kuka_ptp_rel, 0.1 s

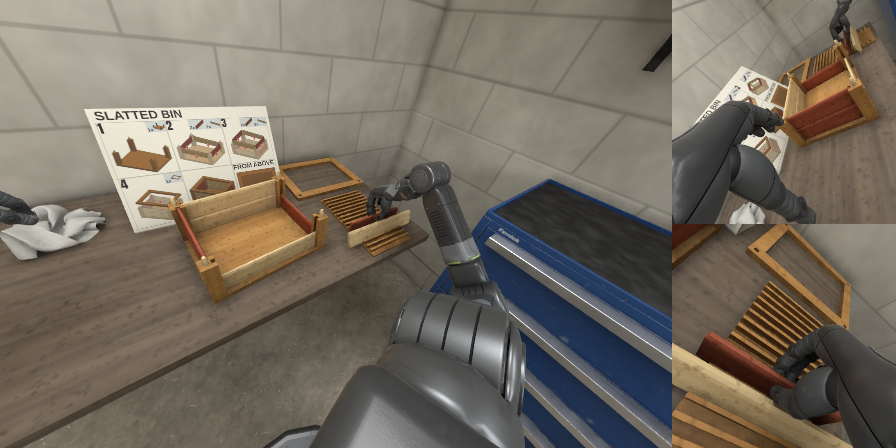R joints -18 49 66 108 61 -90 -3, 298 -623 50, 0 0 -100, 94 -35 0, 4, tips 15 38 124, 24 56 125, 6 57 125, -10 40 59, -21 40 54. L joints 88 21 -45 69 105 -82 -44, 578 21 213, 1 -35 -94, -2 94 -35, 96, tips 15 12 123, 21 -106 124, 4 -106 125, -13 -107 122, -28 -104 102. Torso joints 185. Base. Head -54 36. Camera 124 -74 476, 37 -66 -65, -80 -58 13

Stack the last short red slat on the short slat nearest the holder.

R: PTP_REL {A1 0.08, A2 0.37, A3 0.24, A4 -0.01, A5 0.19, A6 -0.39, A7 0.19}
R: GRIP(0.0)
